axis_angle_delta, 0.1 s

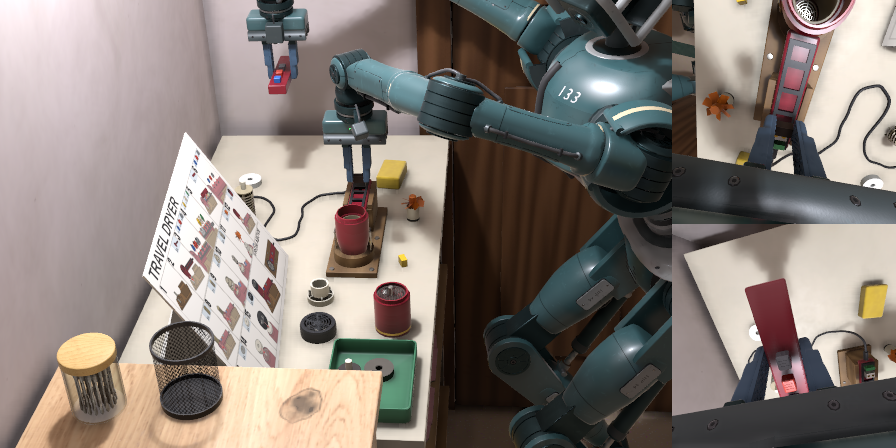R 588 -301 227, -1 -1 -100, -98 20 0, 34. L 467 -73 112, 0 -1 -100, 98 -19 0, 19. Base. Camera 561 1622 1077, -2 -85 -53, -100 7 -7

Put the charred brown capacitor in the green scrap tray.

right position: 0.0 0.0 0.0; gripper: 2.4
left position: 0.0 1.0 2.3; rotation: 0.00 0.00 -1.00 1.5; gripper: 1.4
base: 0.0 0.0 0.0
